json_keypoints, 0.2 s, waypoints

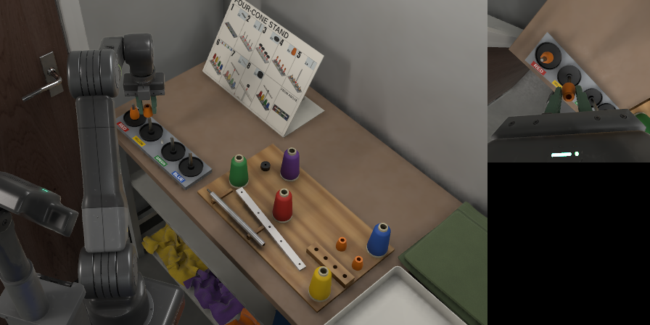R 629 143 120, 0 0 -100, 34 -94 0, 27. Base. Camera -595 -490 1469, 63 18 -76, 28 -96 1
{"arm": {"points": [629.5, 142.1, 240.0, 621.5, 164.6, 120.1, 637.4, 120.7, 119.9]}, "base": [0.0, 0.0, 0.000]}

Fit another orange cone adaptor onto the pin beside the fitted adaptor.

{"arm": {"points": [629.7, 141.5, 232.2, 622.4, 162.1, 112.3, 637.0, 121.9, 112.1]}, "base": [-0.2, 0.1, 0.000]}
